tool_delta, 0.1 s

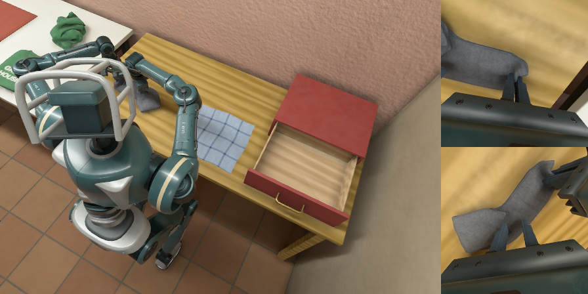R -320 952 859, -14 96 24, -49 -27 83, 30. L -433 985 921, 3 100 -2, -93 4 36, 5. Base. Camera 1801, 5 86 50, 100 -6 0

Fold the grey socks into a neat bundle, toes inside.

R488490458503501491503 L501492487495499505497 B500500500
